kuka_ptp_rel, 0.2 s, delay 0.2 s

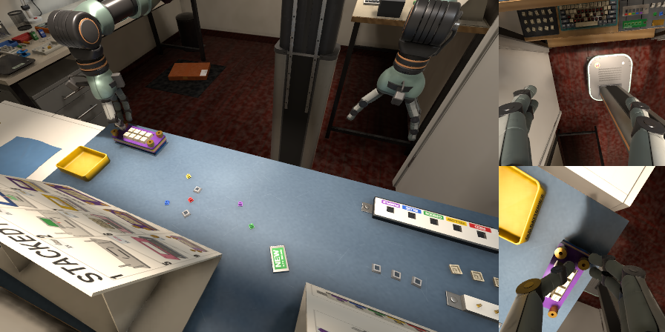R joints -7 31 98 31 -90 153, 380 -393 52, 0 0 -100, -86 -52 0, 20, tips 0 -19 145, 12 18 146, -12 18 147. L joints -46 12 132 9 -85 90, 173 263 62, -1 -1 -100, -13 -99 1, 126, tips 0 75 145, 12 -74 147, -12 -74 147. Torso joints 902. Base. Camera 757 152 471, -61 -27 -75, -37 93 -3

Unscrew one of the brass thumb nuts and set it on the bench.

R: PTP_REL {A1 -0.01, A2 0.08, A3 -0.05, A4 0.08, A5 0.06, A6 -0.02}
R: GRIP(20.2)
